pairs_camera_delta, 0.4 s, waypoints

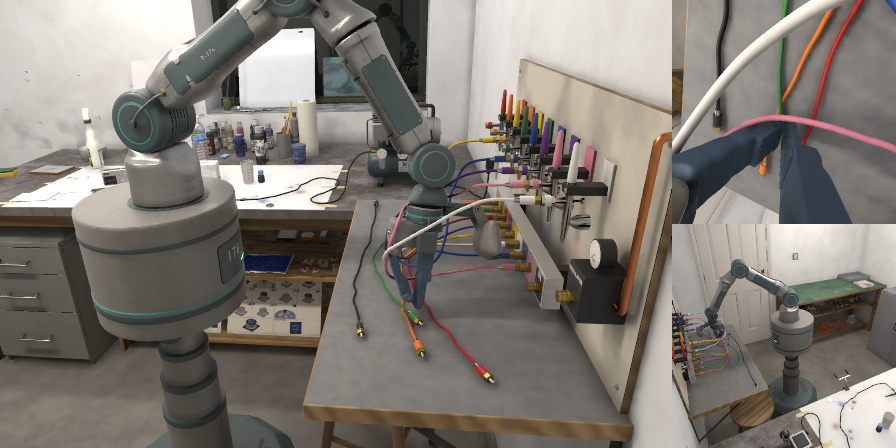R 143 140 904, -9 98 18, 99 7 9, 3. Base. Camera 1363, -4 -92 -38

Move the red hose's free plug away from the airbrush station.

position x=+20 y=+5 z=-16 rotation rx=-1.6 ry=+1.3 rz=-2.0 grip=+3 | base forward=+0 left=+0 turn_left=+0.0
